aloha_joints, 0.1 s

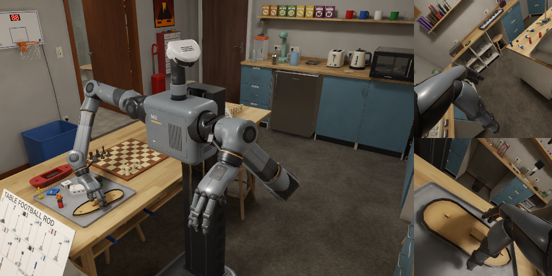R joints 8 101 -65 111 -34 34 58, 297 -326 34, 0 -1 -100, 8 100 -1, 96, tips 17 -11 123, 29 104 124, 6 105 125, -13 40 66. L joints -3 61 43 132 74 -103 20, 418 440 404, 0 0 -100, -100 0 0, 96, tips 17 13 122, 29 -106 123, 6 -107 125, -18 -107 121. Torso joints 715. Base. Camera 938 838 914, -72 -56 -42, -62 79 0
[-0.061, 1.072, 0.745, 2.303, 1.284, -1.797, 0.352, 1.00, 0.017, 0.013, 0.122, 0.029, -0.106, 0.123, 0.006, -0.107, 0.125, -0.018, -0.107, 0.121, 0.137, 1.762, -1.135, 1.941, -0.599, 0.595, 1.016, 1.00, 0.017, -0.011, 0.123, 0.029, 0.104, 0.124, 0.006, 0.105, 0.125, -0.013, 0.040, 0.066, 0.715, 0.000, 0.000, 0.000]

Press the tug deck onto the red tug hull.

[-0.061, 1.072, 0.745, 2.303, 1.284, -1.796, 0.351, 1.00, 0.017, 0.013, 0.122, 0.029, -0.106, 0.123, 0.006, -0.107, 0.125, -0.018, -0.107, 0.121, 0.138, 1.730, -1.144, 1.915, -0.615, 0.590, 1.016, 0.94, 0.017, -0.007, 0.124, 0.028, 0.096, 0.125, 0.006, 0.100, 0.125, -0.013, 0.040, 0.066, 0.715, 0.000, 0.000, 0.000]
